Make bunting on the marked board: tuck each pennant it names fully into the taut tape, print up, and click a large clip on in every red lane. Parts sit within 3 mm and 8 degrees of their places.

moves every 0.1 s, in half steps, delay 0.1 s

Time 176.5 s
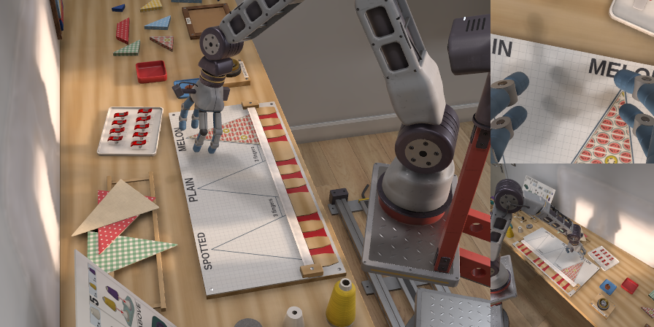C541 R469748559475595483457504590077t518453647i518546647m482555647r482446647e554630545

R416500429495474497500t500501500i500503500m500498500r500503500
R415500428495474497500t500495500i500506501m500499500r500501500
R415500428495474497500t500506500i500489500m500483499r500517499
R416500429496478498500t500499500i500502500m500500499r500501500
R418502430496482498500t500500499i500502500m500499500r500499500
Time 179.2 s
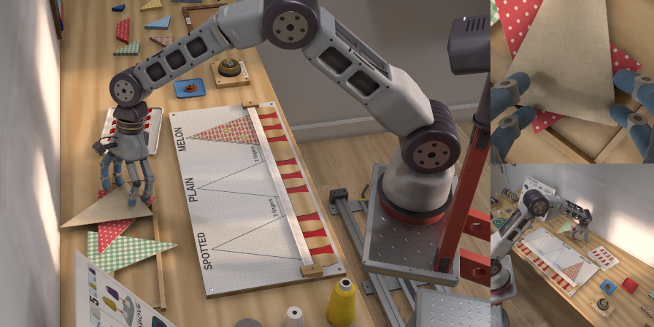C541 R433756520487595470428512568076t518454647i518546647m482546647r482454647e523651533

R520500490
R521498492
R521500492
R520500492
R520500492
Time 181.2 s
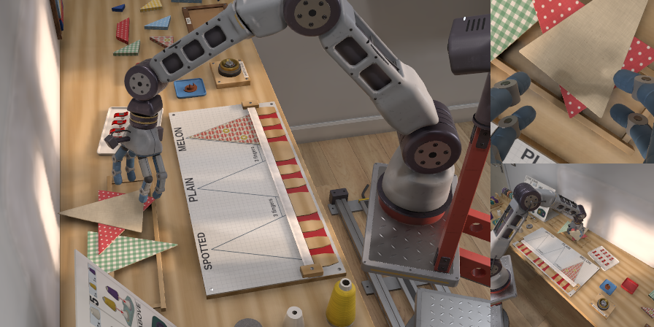C541 R439748515484595472435511575076t518454647i518546647m482546647r482454647e532643530

R469500492503532504500
R462500486503534504500
R456500486505536503500
R451500486505536503500
R449502487505534504500
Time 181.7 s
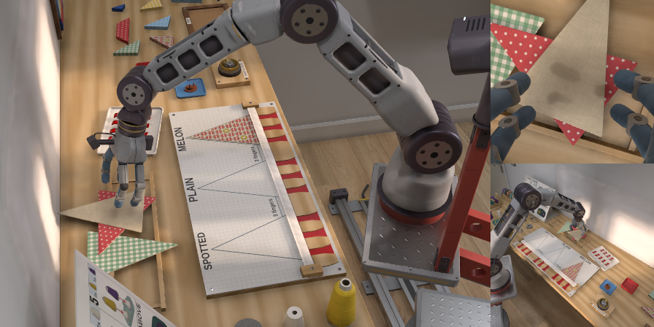C541 R428748512474595483462506592076t518454647i518546647m482546647r482454647e528646526

R451502486505534504500
R456504486504534502500
R460506487504532502500
R465510490504528502500
R473510492504518502500
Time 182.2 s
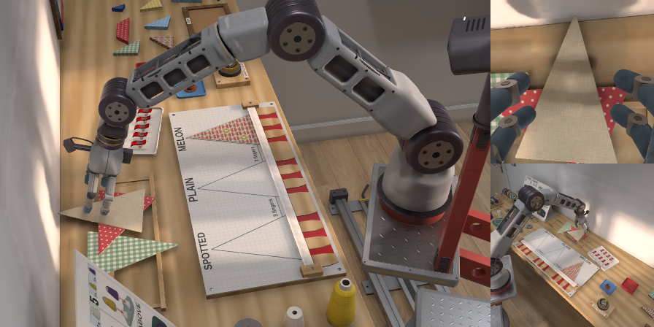C541 R417750509469595495490503600076t518454647i518546647m482546647r482454647e522652521

R480514495502508501500
R490508497
hold
hold
hold
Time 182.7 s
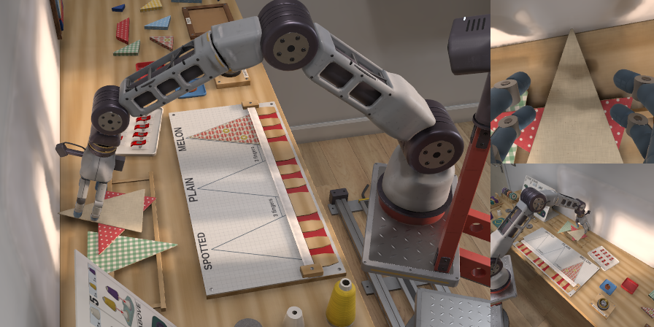C541 R414751509468595496494502600076t518454647i518546647m482546647r482454647e520655519

R500506500
R500514500
R500520500
R502520501
R506518501
R511514501
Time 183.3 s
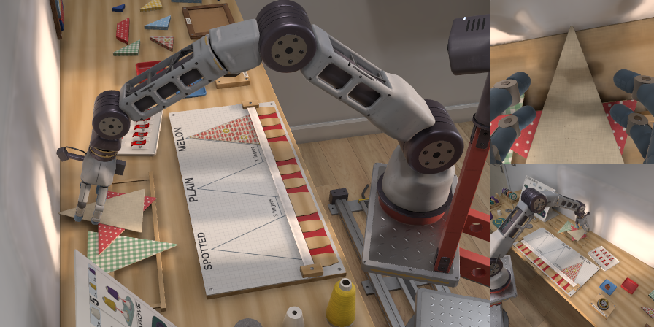C541 R414755509468595496494502600076t518454647i518546647m482546647r482454647e519656519

R515508501
R520502501
R521500501
R521500501
R521500501
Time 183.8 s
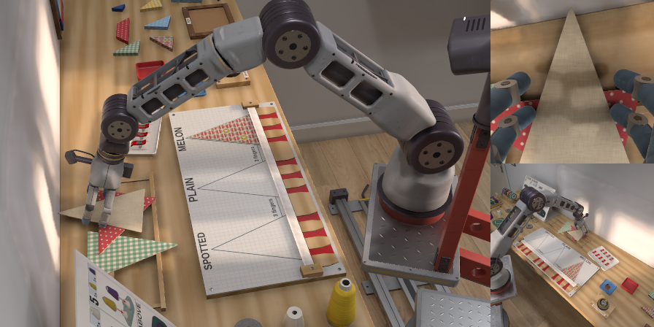C541 R418757509468595496494502600076t518454647i518546647m482546647r482454647e521654520

R521500501
R511496501
R500492500
R491490500
R489490499
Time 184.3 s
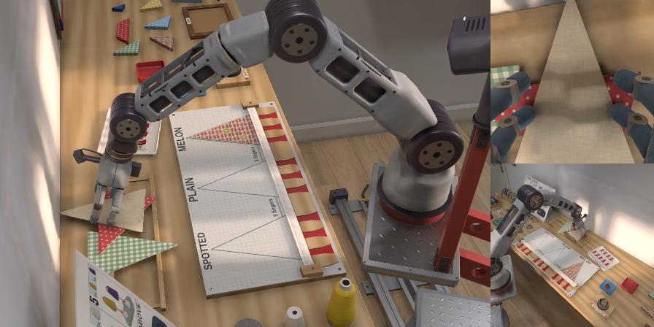C541 R422756509468595496494502600076t518454647i518546647m482546647r482454647e524651520

R491496500
hold
hold
hold
R503504499
R507508499
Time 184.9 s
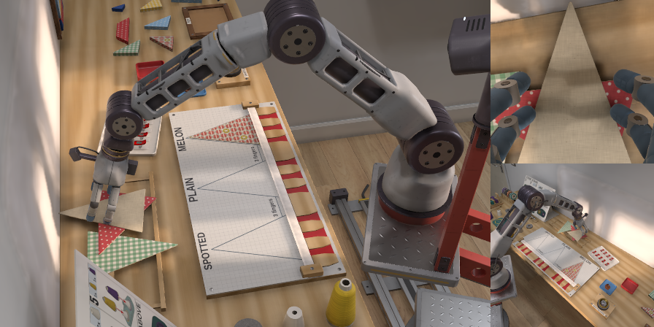C541 R420755509468595496494502600076t518454647i518546647m482546647r482454647e523651520

R511510501
R515508501
R520504501
R521500501
R520500501
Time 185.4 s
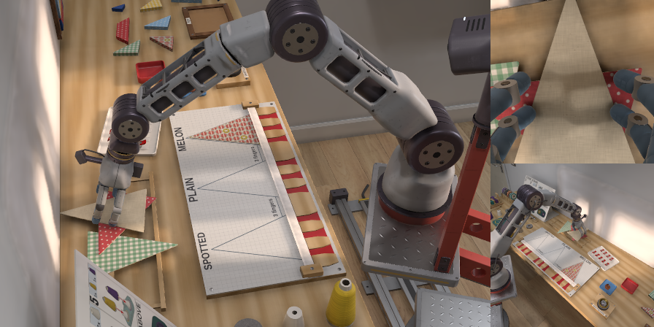C541 R424757509468595496494502600076t518454647i518546647m482546647r482454647e524650520

R520500501
R515498501
R511496501
R494492499
R480486499
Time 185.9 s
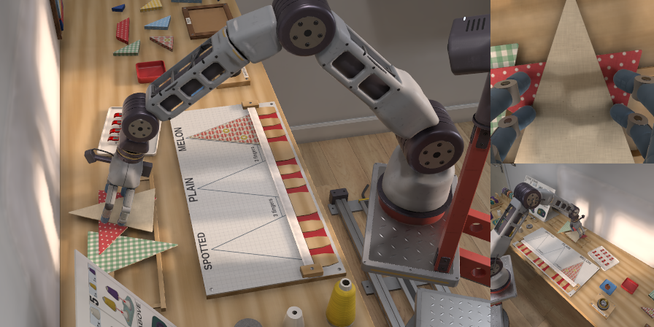C541 R428756509468595496494502600076t518454647i518546647m482546647r482454647e527647520

R478488500
R485490499
hold
hold
hold
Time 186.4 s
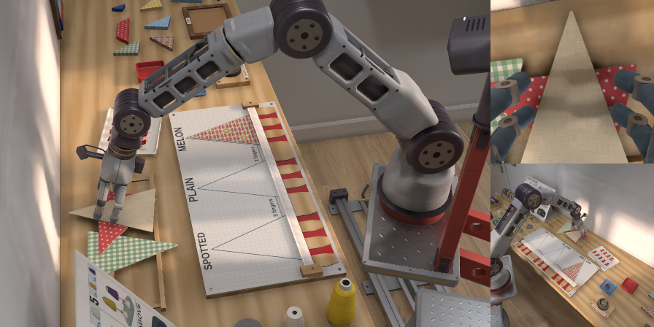C541 R424754509468595496494502600076t518454647i518546647m482546647r482454647e526649520

R497492501t500503498i500497498m500496498r500504498
R494482499501502503500t500506493i500493493m500493493r500507493
R480474499501502507500t500509489i500490489m500490489r500510489
R463474498500500513500t500510486i500490486m500490486r500510486
R445488498499500517500t500504495i500496493m500496493r500504493
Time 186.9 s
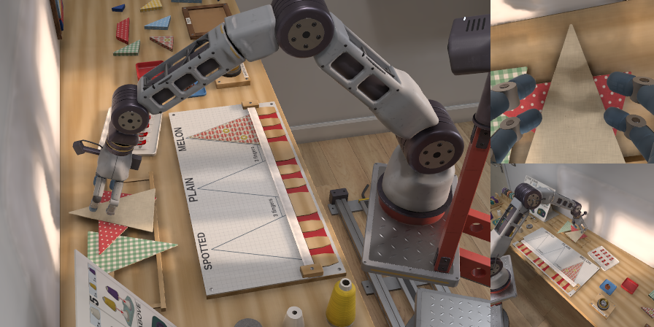C541 R421750509465594497495501600058t518462638i518537639m482536638r482464638e526648520

R438504495499500517500t500501498i500497494m500497494r500502494
R451524496499500511500m500499498
R468530498t500501499m500499498r500501498
R482530500501500503500t500502497
R491522500t500502500i500497499m500497499r500503499
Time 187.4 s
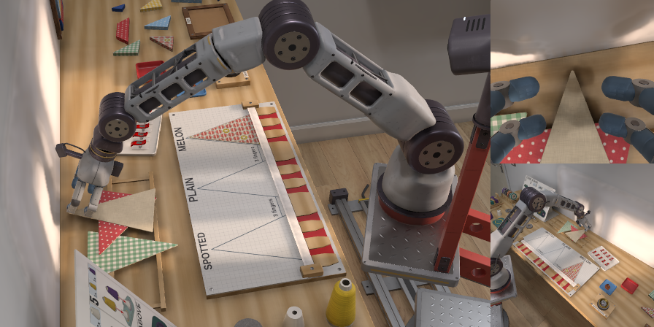C541 R409753508456590496494501600050t518466634i518532630m482532631r482468630e521654519

R498512499t500501500i500500501m500501500r500500501
Rt500501498i500501500m500501500r500500501
R500500500r500499500
Ri500501500
hold
R500506500
R500512500
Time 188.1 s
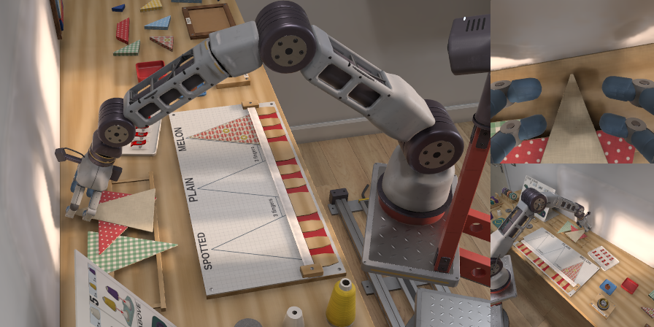C541 R408756508456590497494501600049t518468631i518532631m482532630r482468630e519656519

R500518500
R500520500
R500518500
R500512500
R500506500
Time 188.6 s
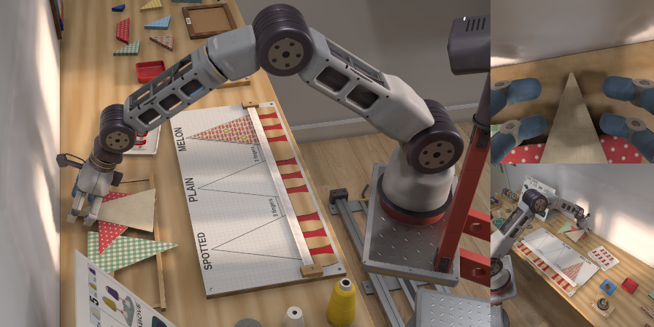C541 R408760508456590497494501600049t518468631i518532631m482532630r482468630e518658519

hold
hold
R500502500t500501500i500498500m500498500r500501500
Rt500505500i500494500m500495500r500505500
R500502500t500508500i500491500m500491500r500508500
Rt500510500i500489500m500489500r500511500
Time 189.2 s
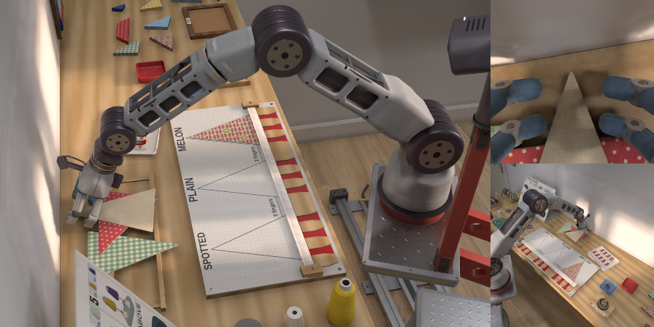C541 R408761508456590497494501600043t518471631i518529631m482530630r482471630e517658519

Rt500511500i500489500m500488500r500512500
Rt500509500i500495500m500501500r500499500
Ri500495500
Rt500493499i500499499m500496498r500504498
Rt500495498i500494497m500490497r500510497
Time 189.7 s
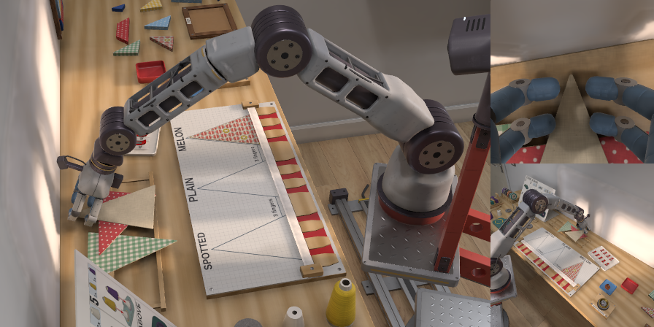C541 R408761508456590497494501600019t518483631i518519631m482524631r482476631e517658519

Rt500499498i500492496m500487496r500513496
Rt500503499i500494498r500510497
Rt500503499i500496499m500489496r500511496
R500494500i500498499m500488495r500512495
R500484500t500501499i500497499m500487495r500513495
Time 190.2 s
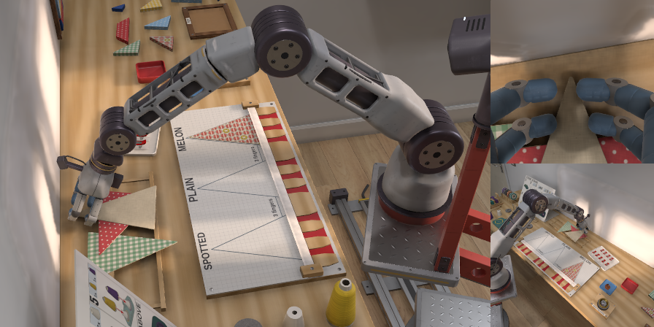C541 R408761508456590497494501600014t518481629i518511627m482522631r482478631e517658519

R506470501499500497500i500498499
R514460502499500493500
R522464506501500480500
R525476508504500469500
R526486506505500462500i500501500m500490495r500511495
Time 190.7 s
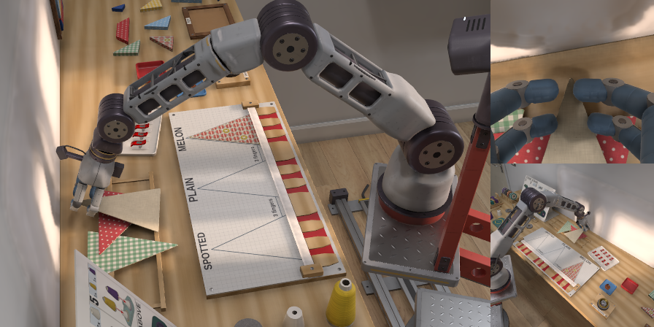C541 R412753509465594497494501600011t518482628i518509626m482521631r482479631e519656520

R526488506503500461500t500497501i500504502m500493497r500507497
R526490506501500465500
R526490506501500470500
R520492505502500477500
R515496505502500486500
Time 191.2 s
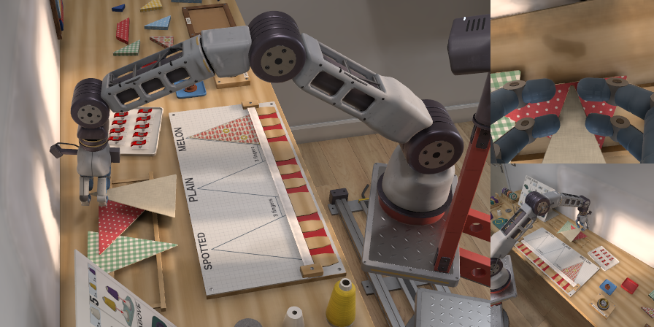C541 R419750511493600499494501600017t518479629i518512628m482519631r482481631e514663520

R508496502501500494500
hold
hold
hold
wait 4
R510500503
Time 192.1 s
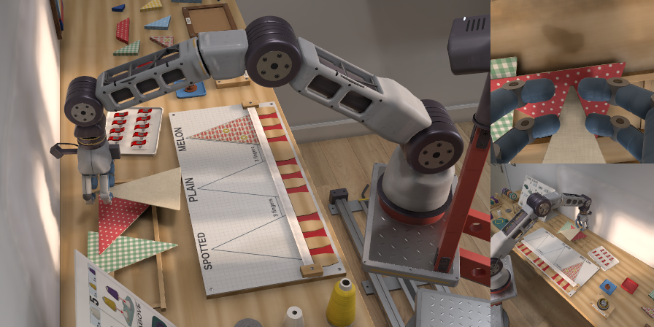C541 R421749511499600500494500600018t518479629i518513628m482519631r482481631e513664520

R519502507
R534500512500498500500
R551502518500496500500
R569502522499494502500
R580504527499492502500
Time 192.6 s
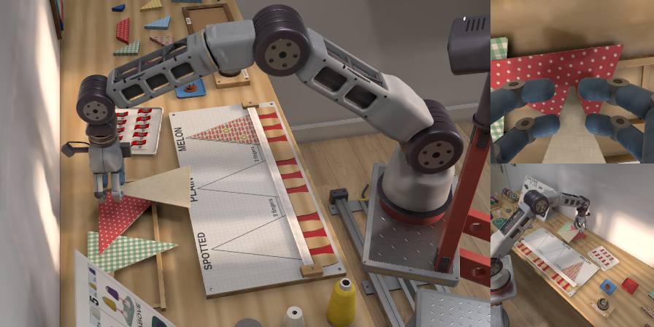C541 R428750514499600500493500600018t518479629i518513628m482519631r482481631e518657521

R588502529501490503500
R590504530501488503500
R590504530499490502500
R588506529500490500500
R580506527500492500500
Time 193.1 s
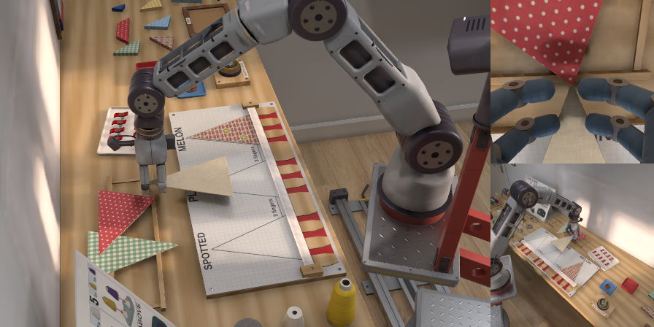C541 R453751522496600499484500599018t518479629i518513628m482519631r482481631e537638526

R568510524500494500500
R551518518499496502500
R537524511
R525530508500500504500
R518530504499500506500
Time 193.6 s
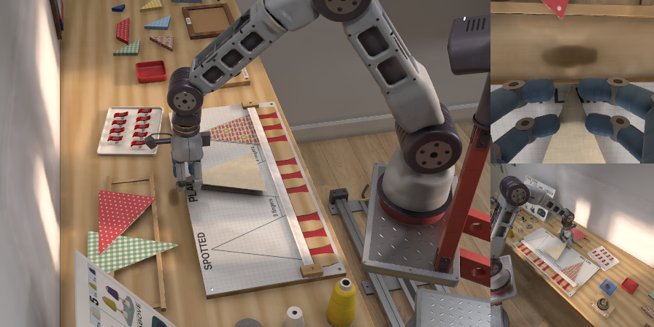C541 R468756527494600499479500598018t518479629i518513628m482519631r482481631e544633528

R512528503
R508520502499500502500
R504512500
hold
hold
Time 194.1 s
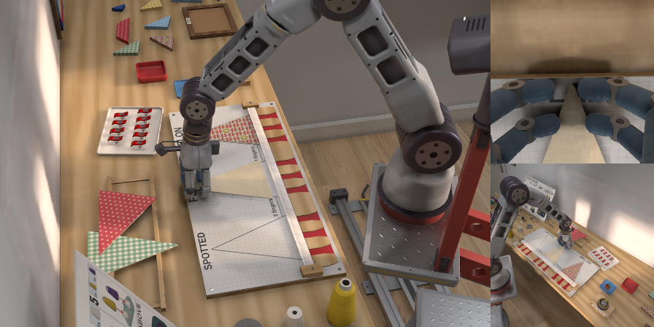C541 R470761528491600498479500598018t518479629i518513628m482519631r482481631e544634528

hold
hold
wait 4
R504500502
R508500502
R510500503
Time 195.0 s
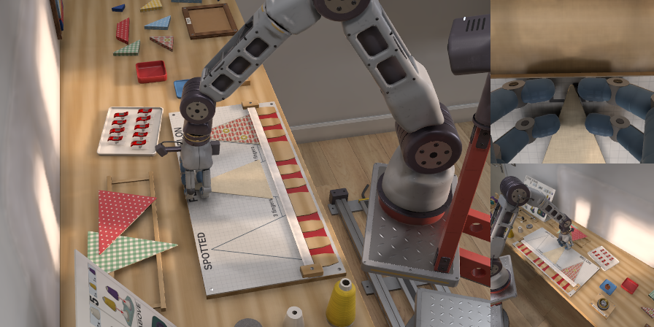C541 R471762528491600498479500598018t518479629i518513628m482519631r482481631e544634528

R513500502
R513500502
R512500503
R512500503
R513500502
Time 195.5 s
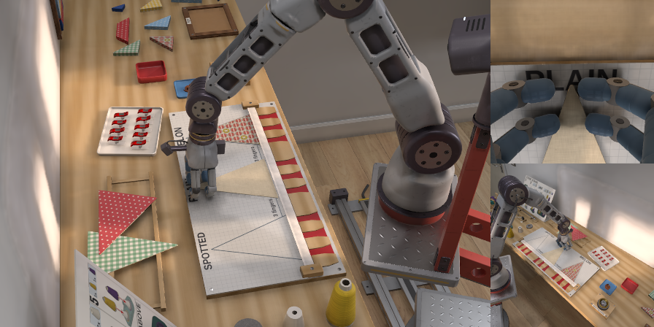C541 R474762528491600498479500598018t518479629i518513628m482519631r482481631e546632528

R511500501
R510500503
R512500503
R512500503
R510500503
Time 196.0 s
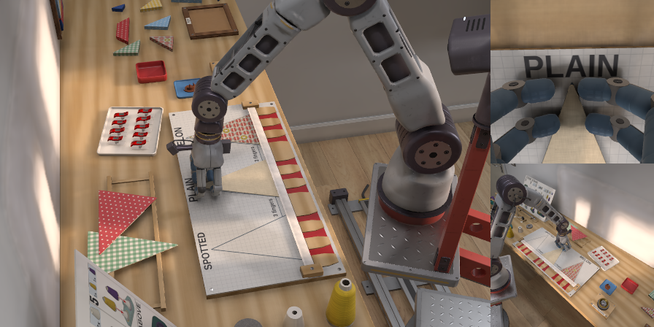C541 R477762529491600498479500598018t518479629i518513628m482519631r482481631e548631529

R510500503
R508500502
R506500501
R506500501
R506500501
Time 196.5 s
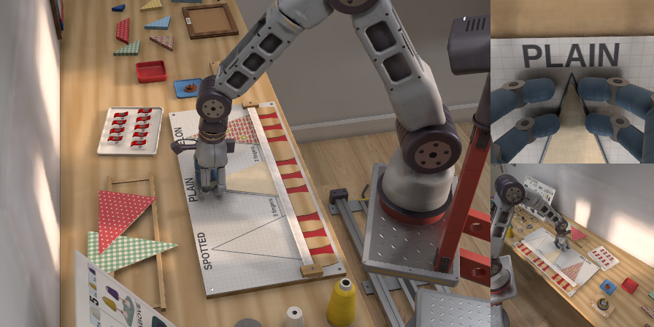C541 R479761529491600498479500598018t518479629i518513628m482519631r482481631e549630529

R500500500
hold
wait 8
Rm500496498r500505498
R500502500t500496501i500507501m500501499r500499499
Rt500491502i500515502m500509500r500491500
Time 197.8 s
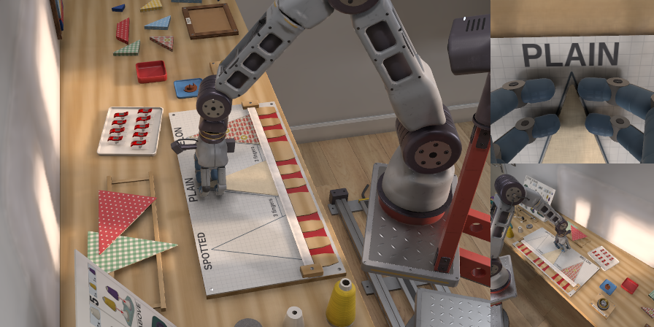C541 R479761529491600498479500598019t518478629i518514629m482519630r482481631e549630529

Rt500489503i500518502m500513500r500487500
Rm500513500r500488500
Rm500507500r500493500
hold
Rt500500499
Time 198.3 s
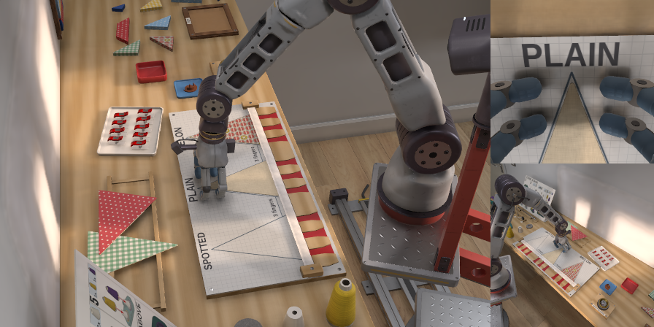C541 R479762529491600498479500598048t518467632i518531630m482532630r482468630e549630529

Ri500501500
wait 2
R490494497t500497503i500503504m500503504r500497504
R478486494t500494509i500507509m500506509r500494509
R470464488501490503500t500491513i500510513m500509513r500491513
R464444483499476506500t500490512i500510512m500510512r500490512
R448444471497456510500t500492507i500507508m500507508r500493508
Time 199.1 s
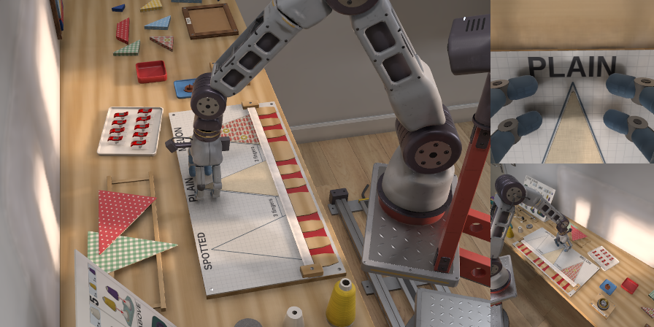C541 R475758528491600498477500597061t518462639i518539639m482539639r482461639e549630528

R430460462495440511500
R420480455492434512500m500501501
R417492456492434512500
R415500455490434511500
R416500453489434510500
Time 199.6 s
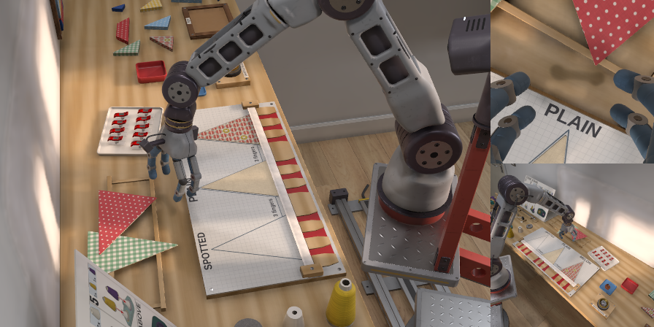C541 R455749516485598485427499569076t518454647i518546647m482546647r482454647e541636527

R414502452488438507500
R414502452488442506500
R419510457491452505500
R431514463491466505500
R452516475495482502500
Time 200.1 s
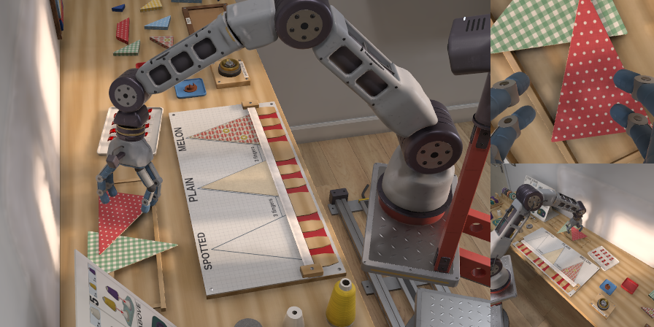C541 R435749505491595470404499527076t518454646i518546647m482546647r482454647e525649526

R474514485
R488510492
R496504498499500502500
hold
hold
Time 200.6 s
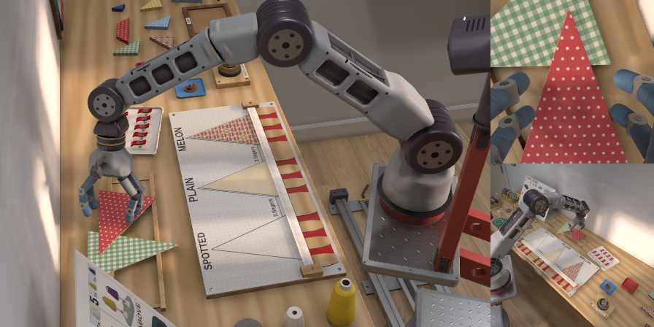C541 R428752501493594467402499518076t518454646i518546647m482546647r482454647e519656524

R500506500
R500512500
R500518500
R499520502
R500520504
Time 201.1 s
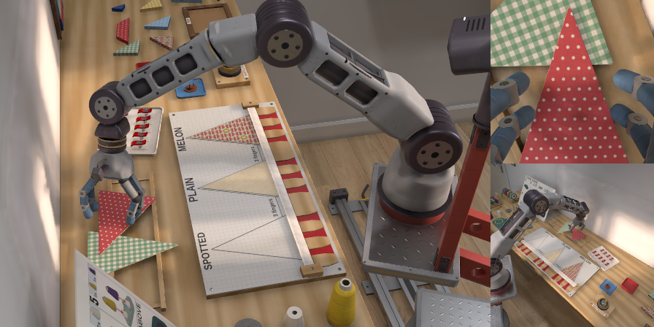C541 R428755501493594467402499519076t518454646i518546647m482546647r482454647e518657524

R502514510
R504506515
R504502520
R503502521
R504502520
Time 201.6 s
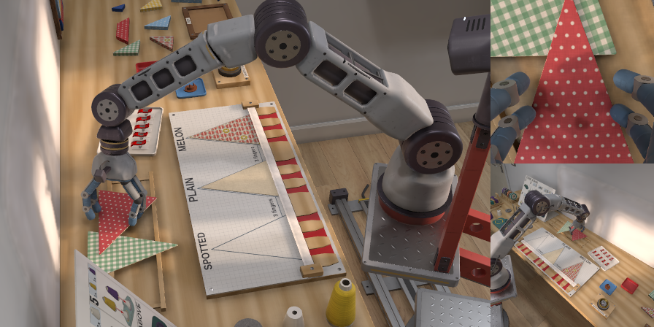C541 R428757504493594467402499519076t518454646i518546647m482546647r482454647e518657526

R504502520
R504502520
R503502521
R504502520
R503500517
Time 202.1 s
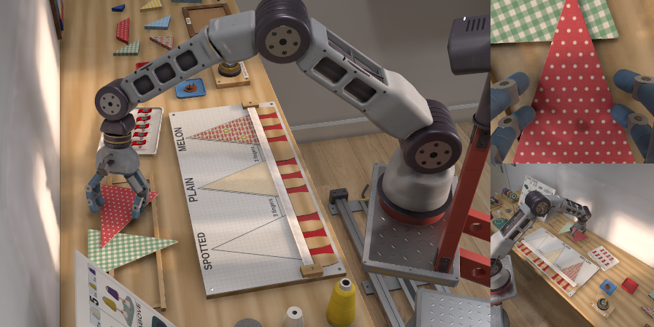C541 R429757509493594467402499519076t518454646i518546647m482546646r482454647e518657529

R503498508
R499492493
R495486478r500501499
R494486475
R497488483
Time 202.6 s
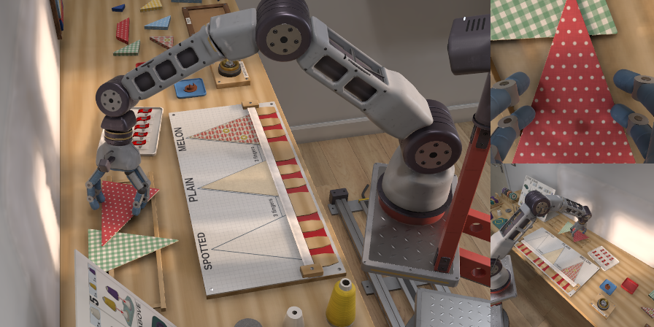C541 R429756509493594467402499519076t518454646i518546647m482546646r482454647e519656529

R497494492m500499500
hold
Rr500500501
hold
hold
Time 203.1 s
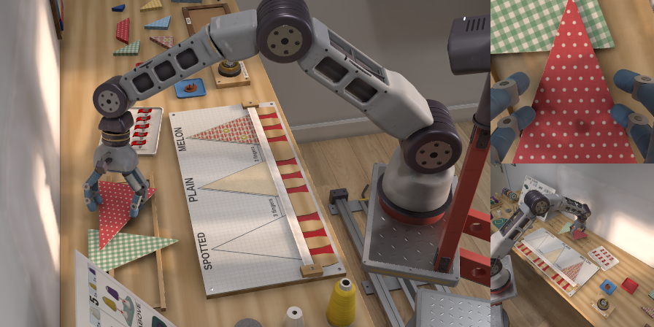C541 R429754507493594467402499519076t518454646i518546647m482546646r482454646e519656527

R502500505
R502502510
R503504517
R505504522
R505506522
